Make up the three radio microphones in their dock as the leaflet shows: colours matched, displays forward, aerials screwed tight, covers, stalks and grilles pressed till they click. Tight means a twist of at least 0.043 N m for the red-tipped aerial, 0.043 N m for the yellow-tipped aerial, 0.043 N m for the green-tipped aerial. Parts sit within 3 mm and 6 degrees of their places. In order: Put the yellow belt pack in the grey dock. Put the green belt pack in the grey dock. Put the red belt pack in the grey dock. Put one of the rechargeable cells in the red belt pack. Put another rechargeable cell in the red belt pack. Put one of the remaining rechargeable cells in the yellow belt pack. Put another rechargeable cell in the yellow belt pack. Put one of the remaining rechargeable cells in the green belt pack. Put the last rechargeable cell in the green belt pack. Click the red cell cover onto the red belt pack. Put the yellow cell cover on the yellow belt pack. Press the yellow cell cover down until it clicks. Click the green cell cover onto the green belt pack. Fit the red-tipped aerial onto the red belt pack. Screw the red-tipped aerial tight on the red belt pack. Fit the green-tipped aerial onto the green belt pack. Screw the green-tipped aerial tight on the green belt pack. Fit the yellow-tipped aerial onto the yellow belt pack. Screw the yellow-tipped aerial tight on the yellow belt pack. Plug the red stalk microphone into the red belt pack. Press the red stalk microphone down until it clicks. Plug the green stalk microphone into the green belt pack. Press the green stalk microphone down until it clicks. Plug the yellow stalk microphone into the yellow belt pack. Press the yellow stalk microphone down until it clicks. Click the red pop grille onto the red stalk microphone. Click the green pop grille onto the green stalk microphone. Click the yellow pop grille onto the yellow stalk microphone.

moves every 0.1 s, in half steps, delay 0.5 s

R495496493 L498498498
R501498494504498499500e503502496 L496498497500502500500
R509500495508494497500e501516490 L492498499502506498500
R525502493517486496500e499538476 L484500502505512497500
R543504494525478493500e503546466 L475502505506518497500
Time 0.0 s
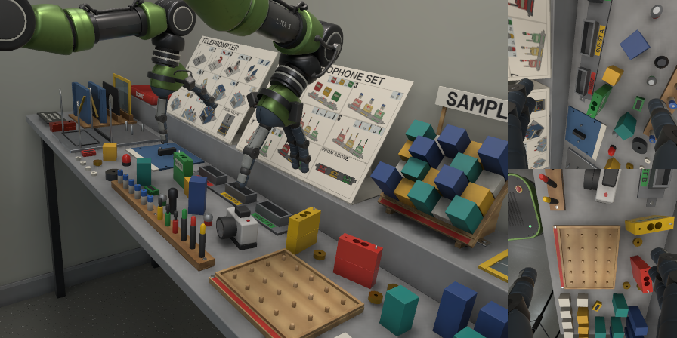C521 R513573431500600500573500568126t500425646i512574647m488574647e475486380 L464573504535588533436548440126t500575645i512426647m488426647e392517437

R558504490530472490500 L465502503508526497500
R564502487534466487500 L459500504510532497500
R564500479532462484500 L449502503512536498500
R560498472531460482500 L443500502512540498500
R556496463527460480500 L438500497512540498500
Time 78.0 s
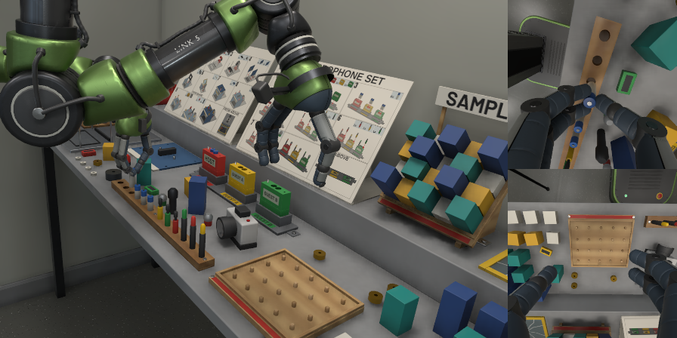C521 R518558401500600500431500573083t500450645i512550647m488550647e431541395 L433601502498600497567504574003t500511645i512490646m488492646e338534482

L634492527500482500500
L634494525500482500500
L634494525502482500500
L634494525502482500500
L630498524500484498500
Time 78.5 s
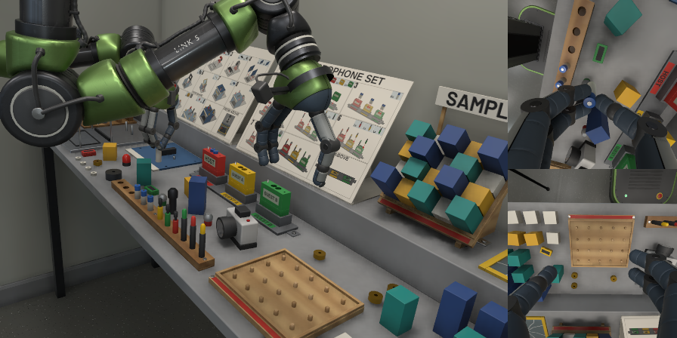C521 R518558401500600500431500573083t500450645i512550647m488550647e431541395 L453588506497600496560505580003t500511645i512490646m488492646e362541484

L622502525500484498500
L596510520500488498500
L567514513500492498500
L535512507
hold
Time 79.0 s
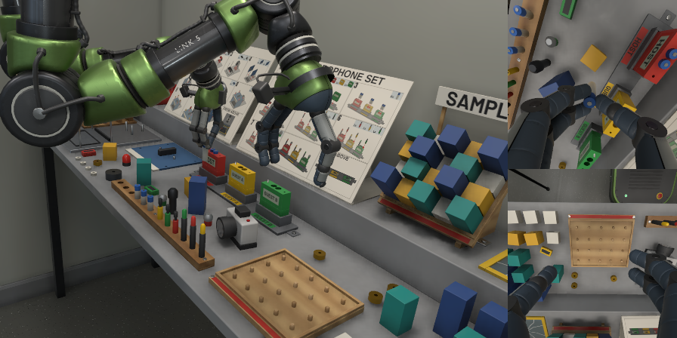C521 R518558401500600500431500573083t500450645i512550647m488550647e431541395 L482588512497600496549505587003t500511645i512490646m488492646e392540488

hold
hold
hold
hold
L498500500
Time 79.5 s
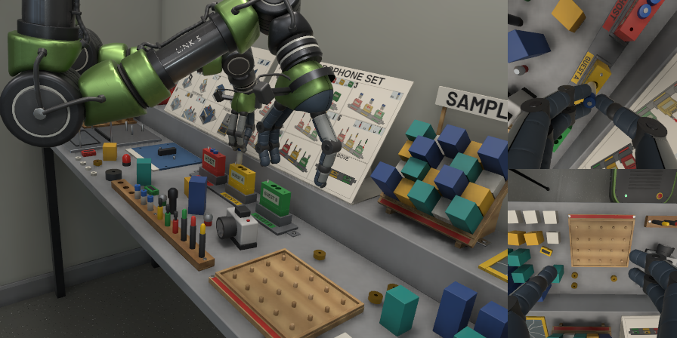C521 R519558401500600500431500573083t500450645i512550647m488550647e431541395 L498590515497600496543505590003t500511645i512490646m488492646e406536490

L498504500
L498508500
L498508500
L498508500
L498506502
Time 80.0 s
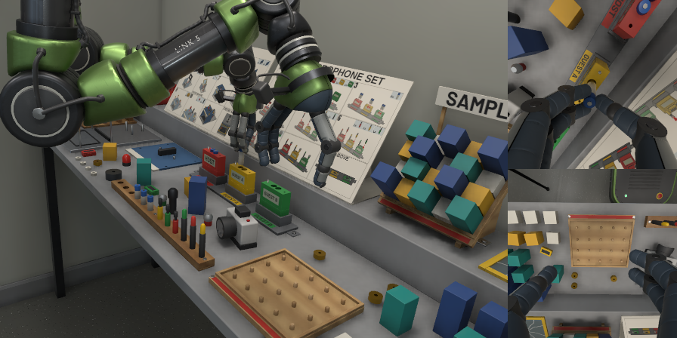C521 R518558401500600500431500573083t500450645i512550647m488550647e431541395 L499590515498600496543505590003t500511645i512490646m488492646e406536490

L496506501
L496504499
L496506499
L498508500
L498512500
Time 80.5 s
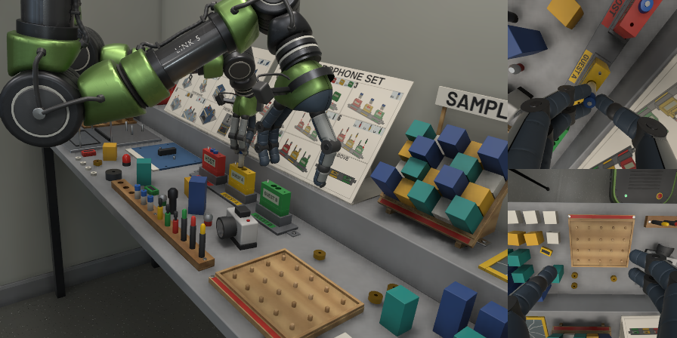C521 R518558401500600500431500573083t500450645i512550647m488550647e431541395 L499592515498600496543505590003t500511645i512490646m488492646e406536490

L498514500
L498514500
L498512500
L498512500m500503499
L498514500
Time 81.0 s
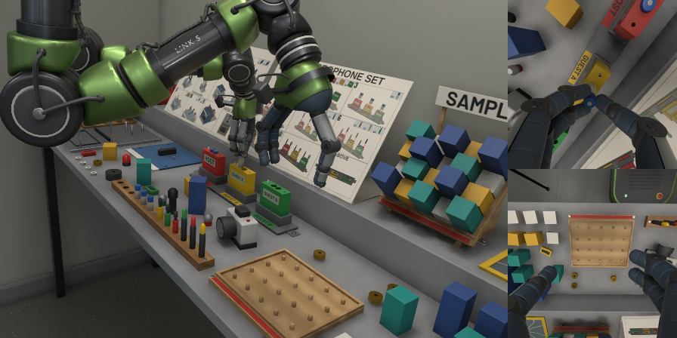C521 R518558401500600500431500573083t500450645i512550647m488550647e431541395 L498594516498600496543505590003t500511645i512490646m488492646e406536490

L498514500
L498512500
L496512499
L496512499
L496512499
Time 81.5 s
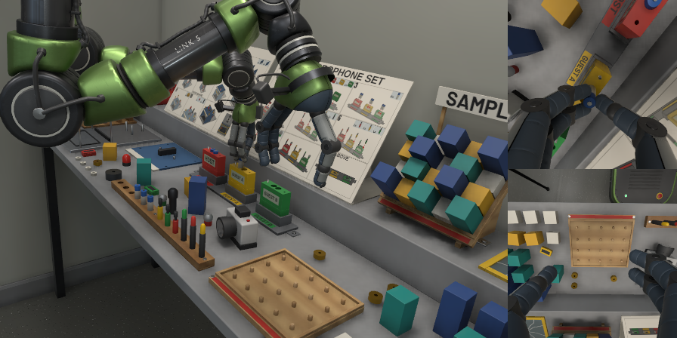C521 R518558401500600500431500573083t500450645i512550647m488550647e431541395 L499597515498600496543505590003t500511645i512490646m488492646e406536490

L498506500
hold
hold
hold
hold
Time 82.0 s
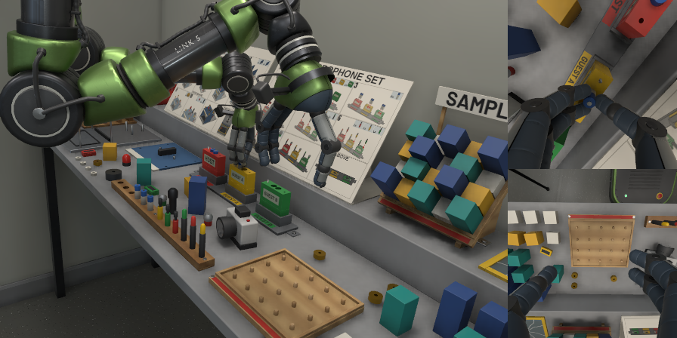C521 R518558401500600500431500573083t500450645i512550647m488550647e431541395 L498600515498600496543505590003t500511645i512490646m488492646e406536490

hold
L496498501
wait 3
Lt500496499i500504499m500502500
Lt500499500i500501500m500501500
Lt500501500i500499500m500499500
Lt500502500i500498500m500498500
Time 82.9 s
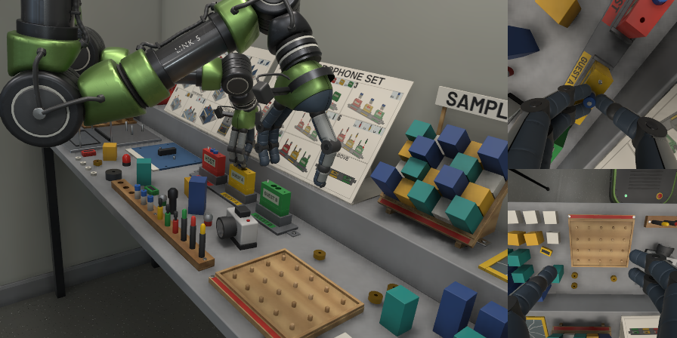C521 R518558401500600500431500573083t500450645i512550647m488550647e431541395 L498600516498600496543505590003t500511645i512490646m488492646e406536490

Lt500503500i500497500m500497500
Lt500504500i500496500m500495500
Lt500506500i500494500m500491500
Lm500493500
Lm500496500
hold
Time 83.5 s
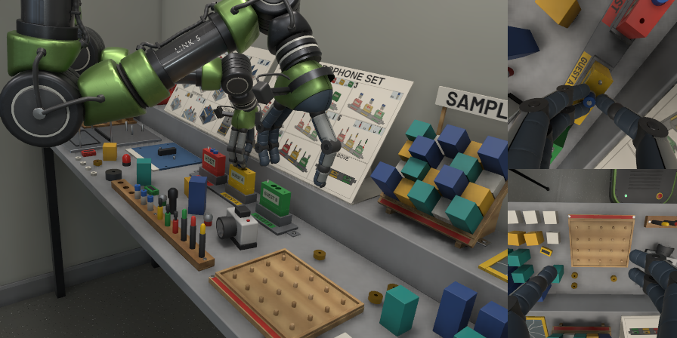C521 R518558401500600500431500573083t500450645i512550647m488550647e431541395 L498600516498600496543505590007t500513645i512488647m488490647e406536490

L496496499
L494484497
L489468494
L467458477
L441456459
L413470441
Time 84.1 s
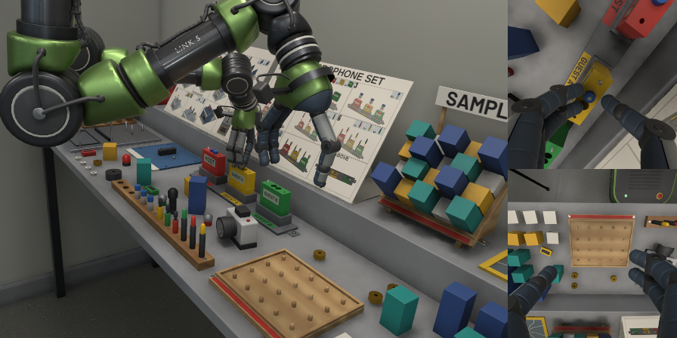C521 R518558401500600500431500573083t500450645i512550647m488550647e431541395 L498600516498600496543505590020t500519645i512482647m488482647e406536490

L398486433
L391502428
L389508428
L389512428500502502500
L389514426
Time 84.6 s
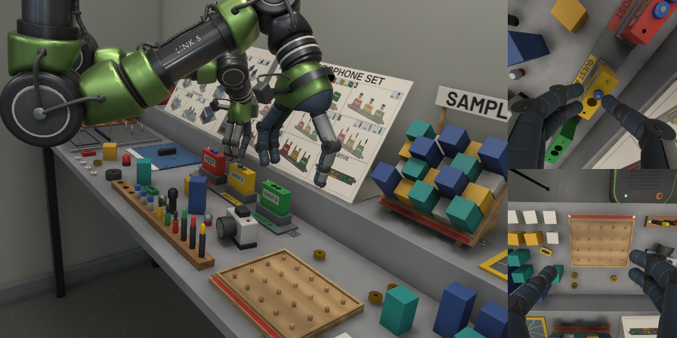C521 R519558401500600500431500573083t500450645i512550647m488550647e431541395 L493594511498600496543504590020t500519645i512482647m488482647e398539488

L389518426
L391522428
L398536433
L413550443
L439554461
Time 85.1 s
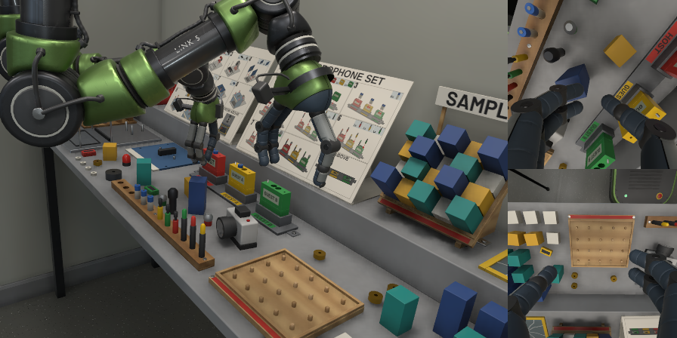C521 R518558401500600500431500573083t500450645i512550647m488550647e431541395 L471594496498600496544504590020t500519645i512482647m488482647e376541486

L465552479
L485534490
hold
L498506498
hold
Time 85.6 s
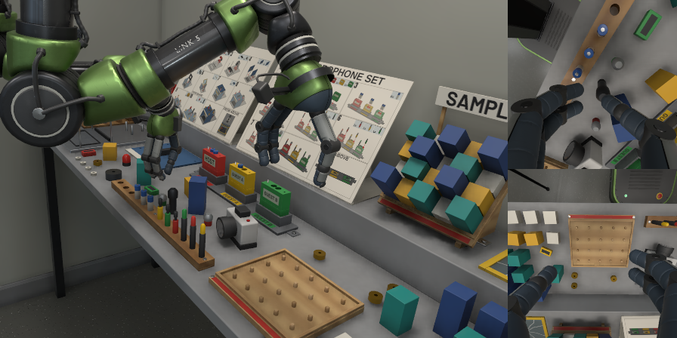C521 R518558401500600500431500573083t500450645i512550647m488550647e431541395 L451601482498600497544504590020t500519645i512482647m488482647e360540490

hold
hold
L498512500t500501500i500499500m500499500
L498524500
L498532500
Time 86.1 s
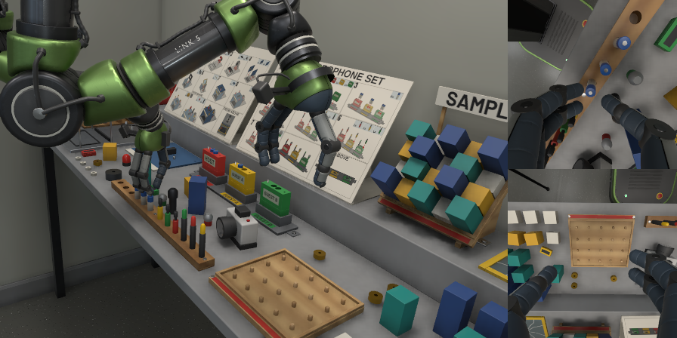C521 R518558401500600500431500573083t500450645i512550647m488550647e431541395 L448607481498600496544504590020t500519645i512482647m488482647e359540490

L500532500
L498524500
hold
hold
hold
hold
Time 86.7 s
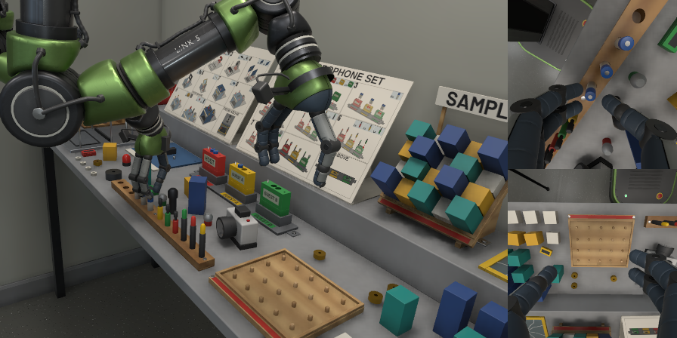C521 R518558401500600500431500573083t500450645i512550647m488550647e431541395 L448611481498600496544505590022t500520645i512481647m488481647e360540490

Lt500495500i500506500m500506500
hold
Lt500495500i500506500m500506500
Lt500495500i500506500m500506500
Lt500495500i500506500m500506500
Lt500495500i500506499m500506499
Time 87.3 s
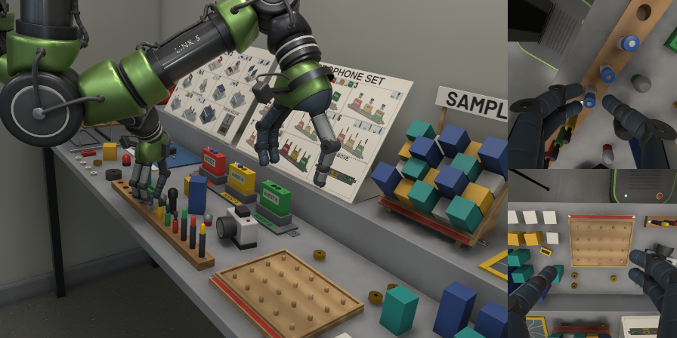C521 R518558401500600500431500573083t500450645i512550647m488550647e431541395 L448613481498600496544504590020t500519645i512482647m488482647e360540490

Lt500500499i500504499m500502499
Lt500497498i500503498m500503498
Lt500493497i500505498m500505498
Li500504498
Lt500494498
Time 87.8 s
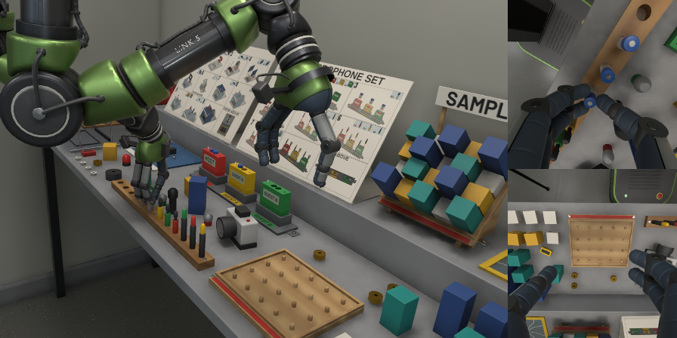C521 R518558401500600500431500573083t500450645i512550647m488550647e431541395 L448613481498600496544505590005t500512646i512490647m488491647e360540490

Li500505498
hold
hold
L498480500
L500458500
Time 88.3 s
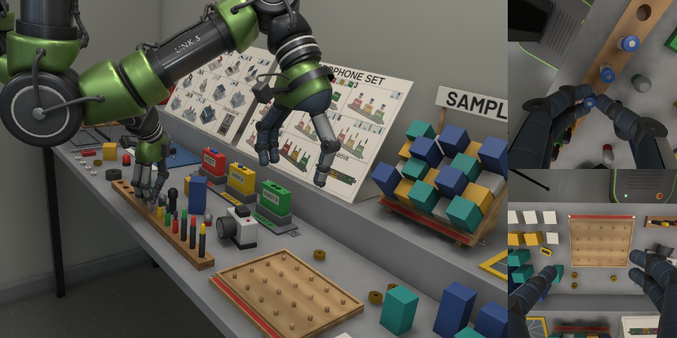C521 R518558401500600500431500573083t500450645i512550647m488550647e431541395 L448613481498600496544505590003t500511645i512491647m488492647e360540490

L504422503
L511396508
L533388521
L561396537
L589424553
L608452566
L619476571
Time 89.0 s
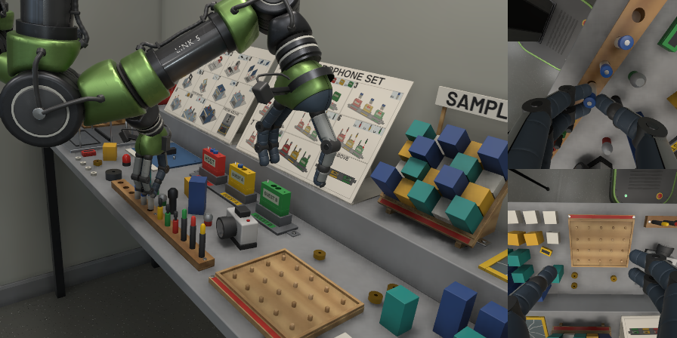C521 R518558401500600500431500573083t500450645i512550647m488550647e431541395 L448605481498600496544504590003t500511645i512491647m488492647e359540490

L623488574502498498500
L625492574
L623496574
L621498574
L613502570
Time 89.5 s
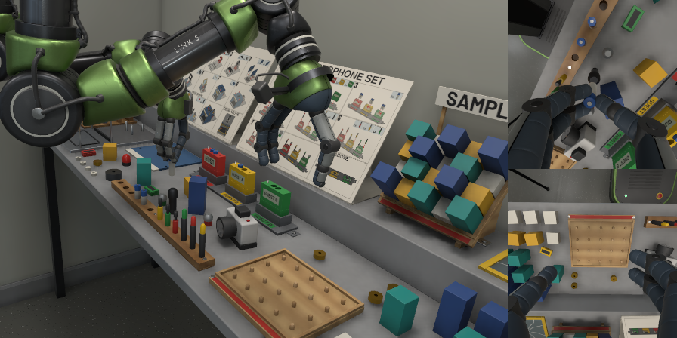C521 R518558401500600500431500573083t500450645i512550647m488550647e431541395 L464588490498600496544505590003t500511645i512491647m488492647e375541486

L591508555
L565514539
L535514521
hold
hold
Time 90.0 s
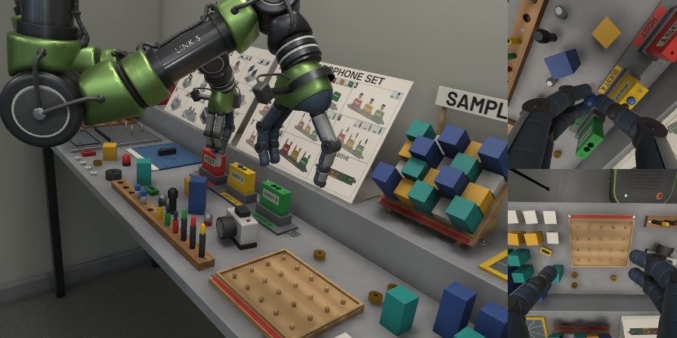C521 R518558401500600500431500573083t500450645i512550647m488550647e431541395 L487587504498600496543505590003t500511645i512491647m488492647e395539486

hold
hold
hold
L498502502496500501500
L498504502494500503500
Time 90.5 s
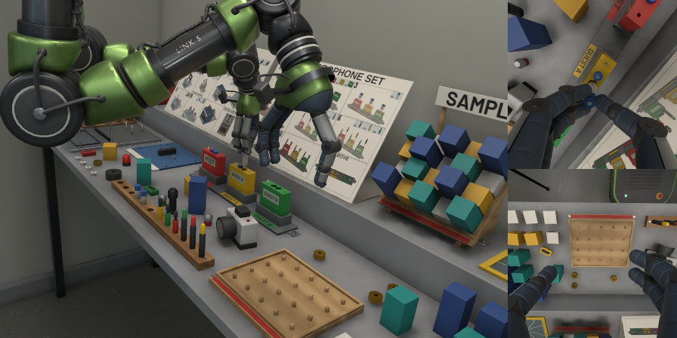C521 R519558401500600500431500573083t500450645i512550647m488550647e431541395 L501590512498600496543504590003t500511645i512491647m488492647e408535489

L498504502
L498504502
L498502500
hold
hold
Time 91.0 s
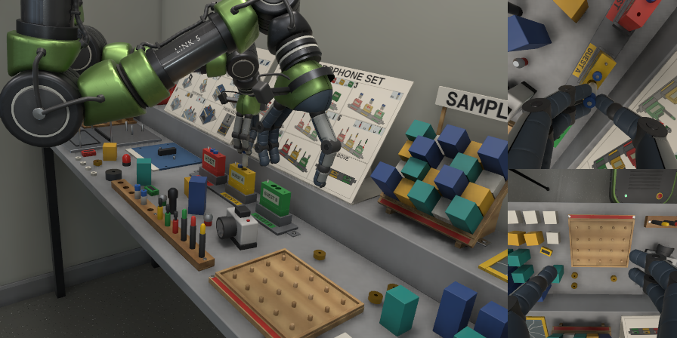C521 R518558401500600500431500573083t500450645i512550647m488550647e431541395 L501590512498600495543505590003t500511645i512491647m488492647e408535489

hold
L498500500
L496502499
L496504499
L496506499
L498506500
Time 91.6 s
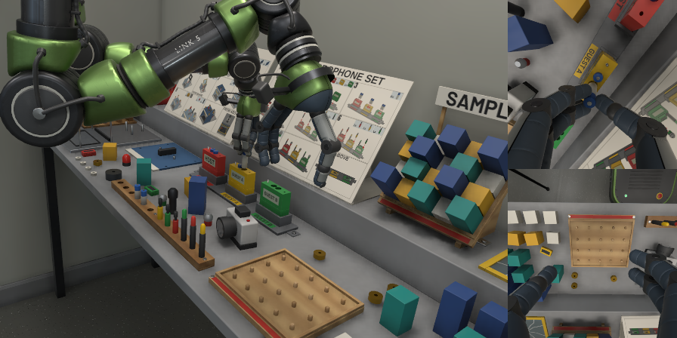C521 R518558401500600500431500573083t500450645i512550647m488550647e431541395 L501591512497600494543507590003t500511645i512491647m488492647e409535490

L498506500
L498508500
L498510500
L496512499
L496514499
L496514499
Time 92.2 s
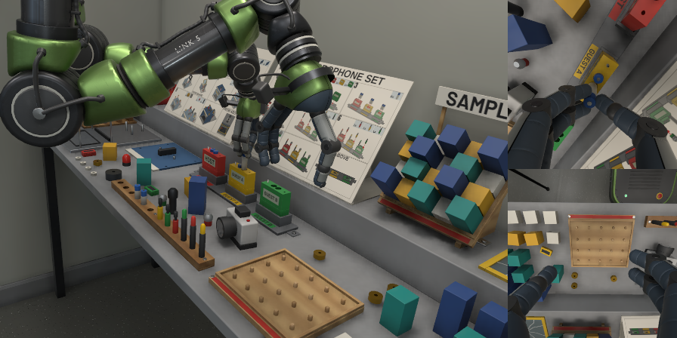C521 R518558401500600500431500573083t500450645i512550647m488550647e431541395 L501592512497600494543507590003t500511645i512491647m488492647e409535490

L498514500
L498514500
L498512500
L498512500
L498512500
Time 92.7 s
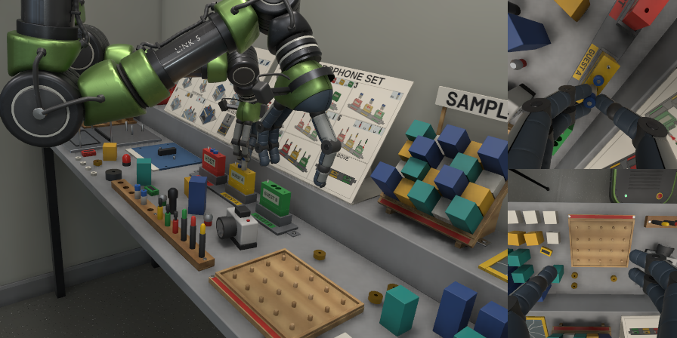C521 R518558401500600500431500573083t500450645i512550647m488550647e431541395 L501595512497600494543507590003t500511645i512491647m488492647e409535490

L498514500
L498512500
L498508500
hold
hold
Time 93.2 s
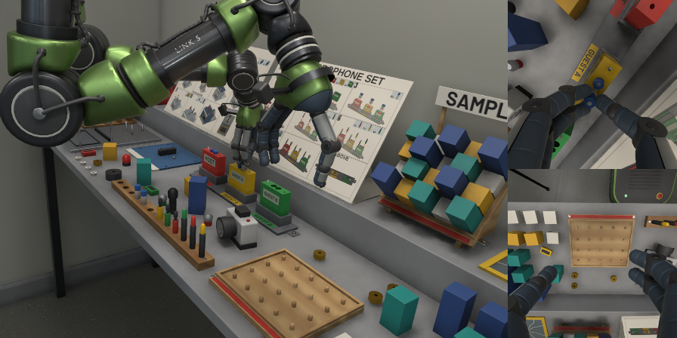C521 R518558401500600500431500573083t500450645i512550647m488550647e431541395 L501598512497600494543507590003t500511645i512491647m488492647e409535490

hold
Lt500496499i500504498m500502499
Lt500499500i500501500m500501500
Lt500501500i500499500m500499500
Lt500502500i500498500m500498500
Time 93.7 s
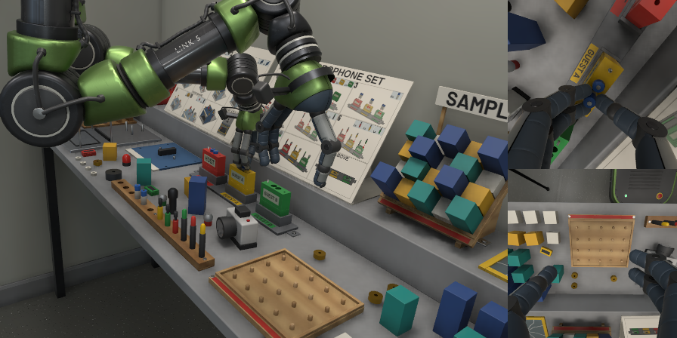C521 R518558401500600500431500573083t500450645i512550647m488550647e431541395 L501600512497600494543507590003t500511645i512491647m488492647e409535490

Lt500503500i500497500m500497500
Lt500504500i500496500m500495500
Lt500508500i500493500m500491500
Lm500493500
Lt500503500m500496500
Li500499500
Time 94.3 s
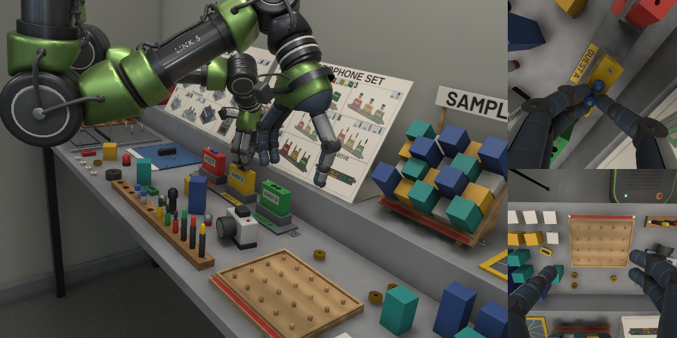C521 R518558401500600500431500573083t500450645i512550647m488550647e431541395 L501600512497600494543507590006t500513645i512489647m488490647e409535490

L496496499t500499500
L494482499
L486468496
L462456485
L429456472
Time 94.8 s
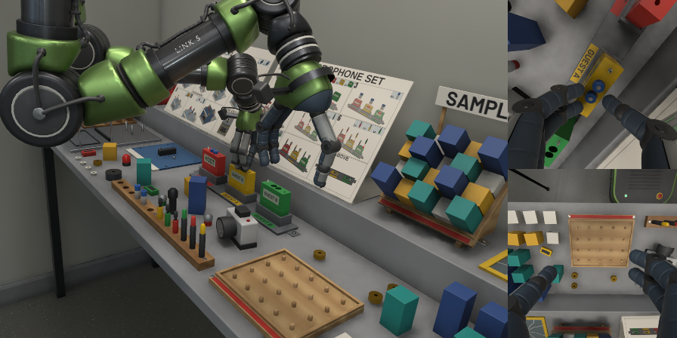C521 R518558401500600500431500573083t500450645i512550647m488550647e431541395 L501600512497600494543507590021t500520645i512482647m488482647e409535490

L401470460
L383486453502502500500
L374502450
L372510450
L372512450500500498500
